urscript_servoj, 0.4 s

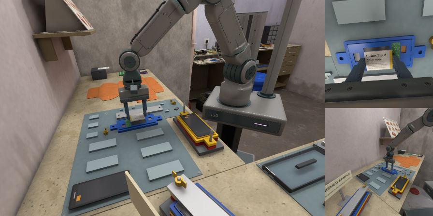R joints 32 31 -12 103 9 47 85, 438 -337 41, 0 0 -100, 72 -69 0, 59. Torso joints 419. Base. Camera 879 37 371, -77 -43 -47, -47 88 -4
servoj([0.5643, 0.5377, -0.2159, 1.7925, 0.1558, 0.8259, 1.4755])
rq_move(118)
set_torso([0.419])
set_base([0.000, 0.000, 0.0000])

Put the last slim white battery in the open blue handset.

servoj([0.5592, 0.5399, -0.2139, 1.8125, 0.1602, 0.8055, 1.4770])
rq_move(131)
set_base([0.000, 0.000, -0.0005])
